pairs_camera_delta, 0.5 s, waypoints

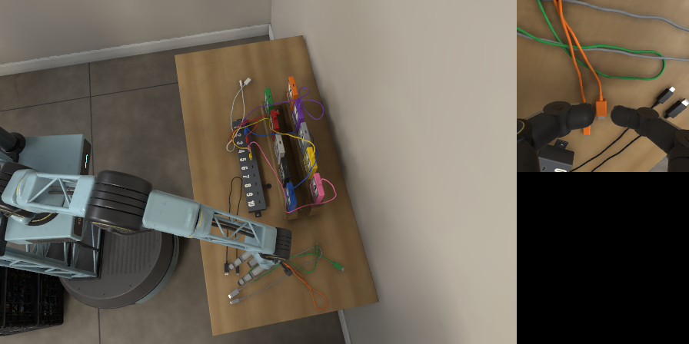R 23 288 1333, -11 30 95, -80 53 -26, 16, tips 0 -21 158, 30 125 157, 0 19 160, -30 125 157. Base. Camera 1420, 0 -35 -94

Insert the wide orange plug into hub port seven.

position x=-9 y=-2 z=+24 rotation rx=+1.4 ry=-1.0 rz=+0.0 grip=+1 thumb thumb_x=+0 thumb_y=+0 thumb_z=+0 index index_x=+0 index_y=+0 index_z=+0 middle middle_x=+0 middle_y=-1 middle_z=+0 ring ring_x=+0 ring_y=+0 ring_z=+0 | base forward=+0 left=+0 turn_left=+0.0
